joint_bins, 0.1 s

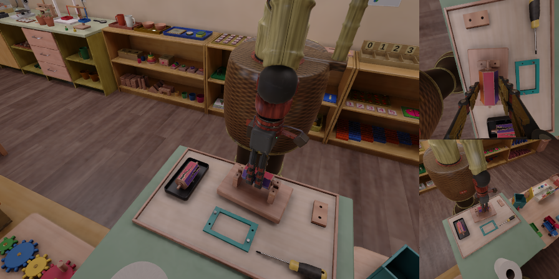R joints -13 -7 75 92 0 20 107, 402 87 809, 0 0 -100, 100 -7 0, 46. Torso joints 264. Camera 853 170 1312, -67 -36 -65, -47 88 0

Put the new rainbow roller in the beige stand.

128 129 128 128 128 127 127 70 128
